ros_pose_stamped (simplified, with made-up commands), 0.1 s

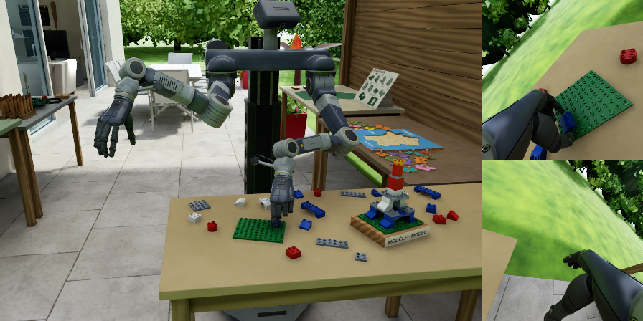R 562 -541 297, 0 0 -100, 91 -41 0, 96, tips 15 -12 123, 21 106 124, 4 106 125, -13 107 122, -28 104 102. L 565 -71 32, 0 0 -100, -95 30 0, 25, tips 15 -19 124, 15 -75 125, 7 -43 74, -10 -40 66, -21 -40 59. Base. Camera 1658 -324 632, -94 12 -33, 12 99 0
right_pose: {position: {x: 0.5620, y: -0.5406, z: 0.2969}, orientation: {x: 0.839, y: 0.544, z: 0.000, w: 0.002}}
right_gripper: {position: 0.0960}
right_thumb: {thumb_x: 0.0150, thumb_y: -0.0120, thumb_z: 0.1231}
right_index: {index_x: 0.0211, index_y: 0.1056, index_z: 0.1242}
right_middle: {middle_x: 0.0040, middle_y: 0.1063, middle_z: 0.1253}
right_ring: {ring_x: -0.0125, ring_y: 0.1067, ring_z: 0.1216}
right_little: {little_x: -0.0281, little_y: 0.1044, little_z: 0.1022}
left_pose: {position: {x: 0.5646, y: -0.0712, z: 0.0315}, orientation: {x: -0.591, y: 0.807, z: 0.000, w: 0.002}}
left_gripper: {position: 0.0251}
left_thumb: {thumb_x: 0.0150, thumb_y: -0.0188, thumb_z: 0.1244}
left_index: {index_x: 0.0148, index_y: -0.0747, index_z: 0.1255}
left_middle: {middle_x: 0.0065, middle_y: -0.0431, middle_z: 0.0744}
left_ring: {ring_x: -0.0097, ring_y: -0.0403, ring_z: 0.0658}
left_little: {little_x: -0.0210, little_y: -0.0396, little_z: 0.0591}
base: {forward: 0.0000, left: 0.0000, turn_left: 0.000}

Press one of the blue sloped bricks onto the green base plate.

right_pose: {position: {x: 0.5622, y: -0.5403, z: 0.2968}, orientation: {x: 0.839, y: 0.544, z: 0.000, w: 0.002}}
right_thumb: {thumb_x: 0.0149, thumb_y: -0.0120, thumb_z: 0.1231}
left_pose: {position: {x: 0.5645, y: -0.0736, z: 0.0466}, orientation: {x: -0.591, y: 0.807, z: 0.000, w: 0.002}}
left_gripper: {position: 0.0199}
left_thumb: {thumb_x: 0.0150, thumb_y: -0.0251, thumb_z: 0.1243}
left_index: {index_x: 0.0148, index_y: -0.0685, index_z: 0.1254}
left_middle: {middle_x: 0.0065, middle_y: -0.0441, middle_z: 0.0744}
left_ring: {ring_x: -0.0097, ring_y: -0.0405, ring_z: 0.0660}
left_little: {little_x: -0.0208, little_y: -0.0396, little_z: 0.0591}
base: {forward: -0.0001, left: 0.0002, turn_left: 0.000}
